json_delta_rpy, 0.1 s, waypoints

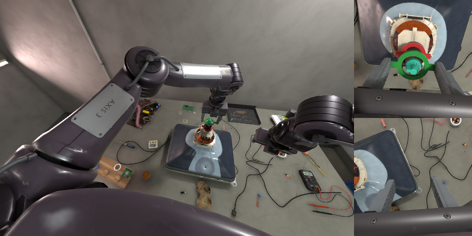R 444 -265 473, 41 -19 -89, -27 -96 8, 58. L 559 -50 417, -1 0 -100, 7 -100 0, 71. Base. Head 15 50. Camera 131 18 914, 62 17 -77, 26 -97 0

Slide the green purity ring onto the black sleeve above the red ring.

{"right": {"rotation": {"roll": 0.1, "pitch": -0.2, "yaw": -0.4}}, "left": {"position": {"x": -0.2, "y": -0.5, "z": -19.2}, "rotation": {"roll": 0.0, "pitch": -0.1, "yaw": 0.0}, "grip": 0.59}, "base": {"forward": -0.1, "left": 0.2, "turn_left": 0.0}, "head": {"pan": 0.4, "tilt": 0.0}}
